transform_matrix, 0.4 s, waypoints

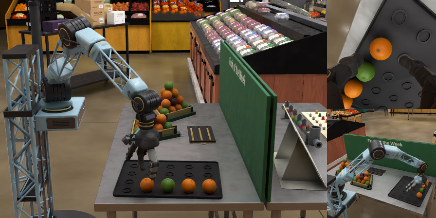R 508 -631 97, 0 0 -100, -39 92 0, 67, tips 0 -46 176, 30 124 157, 0 44 179, -30 123 158. Base. Camera 487 -2325 845, 5 96 -28, 100 -5 -1
matrix: -0.920 -0.392 0.002 0.508 -0.392 0.920 0.000 -0.631 -0.001 -0.001 -1.000 0.097; gripper: 0.067; thumb: 0.000 -0.046 0.176; index: 0.030 0.124 0.157; middle: 0.000 0.044 0.179; ring: -0.030 0.123 0.158
base: 0.000 0.000 0.000

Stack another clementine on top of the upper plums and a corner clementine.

matrix: -0.920 -0.393 0.003 0.508 -0.393 0.920 -0.006 -0.633 -0.001 -0.007 -1.000 0.092; gripper: 0.068; thumb: 0.000 -0.047 0.176; index: 0.030 0.124 0.158; middle: 0.000 0.045 0.179; ring: -0.030 0.125 0.157
